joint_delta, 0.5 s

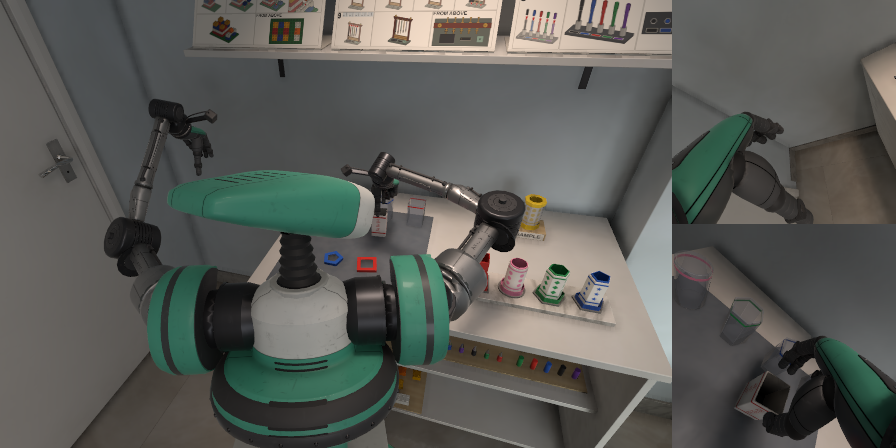R joints 119 49 -95 99 65 -76 66, 647 -202 111, -1 0 -100, 97 -23 -1, 58, tips 15 10 124, 24 84 125, 6 84 125, -10 40 66, -22 39 59. L joints 106 43 -42 73 58 -98 15, 669 328 286, 0 0 -100, -100 0 0, 96, tips 15 12 123, 21 -106 124, 4 -106 125, -13 -107 122, -28 -104 102. Torso joints 114. Base. Camera -359 -80 784, 81 2 -59, -2 -100 -5

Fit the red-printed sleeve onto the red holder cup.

R463505489511463528525501t500500500i500500500m500500500r500500500l500500500 B500500500
